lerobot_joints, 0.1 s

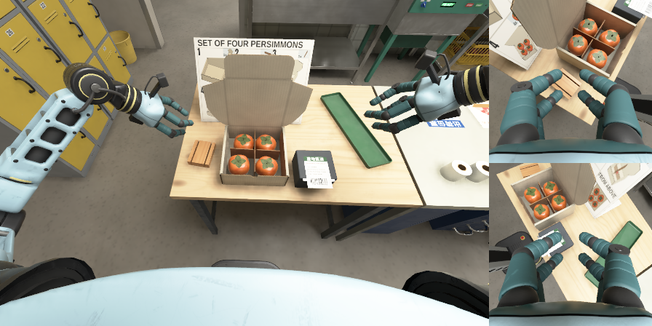R joints 10 80 2 115 103 -72 54, 467 -297 298, 36 49 -79, 86 -51 8, 24, tips 19 -20 131, 19 20 131, -19 20 131, -19 -20 131. L joints 28 53 -23 112 -101 76 -116, 500 189 216, 30 -53 -79, -87 -49 0, 23, tips 19 20 131, 19 -19 131, -19 -20 131, -19 20 131. Torso joints 752. Base. Camera 121 2 636, 51 2 -86, 3 -100 0
{"right_j1.pos": 10.2, "right_j2.pos": 79.7, "right_j3.pos": 1.5, "right_j4.pos": 115.3, "right_j5.pos": 103.2, "right_j6.pos": -71.6, "right_j7.pos": 54.1, "right_grip.pos": 21, "right_thumb_x.pos": 18.9, "right_thumb_y.pos": -20.0, "right_thumb_z.pos": 130.9, "right_index_x.pos": 18.6, "right_index_y.pos": 19.9, "right_index_z.pos": 131.1, "right_middle_x.pos": -18.6, "right_middle_y.pos": 20.5, "right_middle_z.pos": 131.4, "right_ring_x.pos": -18.6, "right_ring_y.pos": -20.3, "right_ring_z.pos": 131.2, "left_j1.pos": 28.2, "left_j2.pos": 53.0, "left_j3.pos": -23.5, "left_j4.pos": 112.2, "left_j5.pos": -101.0, "left_j6.pos": 75.7, "left_j7.pos": -115.8, "left_grip.pos": 21, "left_thumb_x.pos": 18.6, "left_thumb_y.pos": 20.2, "left_thumb_z.pos": 131.0, "left_index_x.pos": 18.6, "left_index_y.pos": -19.5, "left_index_z.pos": 130.7, "left_middle_x.pos": -18.6, "left_middle_y.pos": -20.2, "left_middle_z.pos": 131.4, "left_ring_x.pos": -18.6, "left_ring_y.pos": 20.0, "left_ring_z.pos": 130.9, "t1.pos": 751.6, "forward.pos": 0.0, "left.pos": 0.0, "turn_left.pos": 0.0}

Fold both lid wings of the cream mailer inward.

{"right_j1.pos": 26.6, "right_j2.pos": 68.3, "right_j3.pos": -14.5, "right_j4.pos": 107.3, "right_j5.pos": 97.8, "right_j6.pos": -72.0, "right_j7.pos": 46.7, "right_grip.pos": 22, "right_thumb_x.pos": 18.9, "right_thumb_y.pos": -20.2, "right_thumb_z.pos": 131.0, "right_index_x.pos": 18.6, "right_index_y.pos": 19.6, "right_index_z.pos": 130.7, "right_middle_x.pos": -18.6, "right_middle_y.pos": 20.1, "right_middle_z.pos": 130.6, "right_ring_x.pos": -18.6, "right_ring_y.pos": -19.7, "right_ring_z.pos": 130.5, "left_j1.pos": 29.3, "left_j2.pos": 52.3, "left_j3.pos": -23.9, "left_j4.pos": 111.2, "left_j5.pos": -101.1, "left_j6.pos": 76.0, "left_j7.pos": -117.0, "left_grip.pos": 21, "left_thumb_x.pos": 18.6, "left_thumb_y.pos": 19.5, "left_thumb_z.pos": 131.0, "left_index_x.pos": 18.6, "left_index_y.pos": -19.6, "left_index_z.pos": 130.6, "left_middle_x.pos": -18.6, "left_middle_y.pos": -20.3, "left_middle_z.pos": 131.3, "left_ring_x.pos": -18.6, "left_ring_y.pos": 19.7, "left_ring_z.pos": 130.9, "t1.pos": 751.4, "forward.pos": 0.0, "left.pos": 0.0, "turn_left.pos": 0.0}
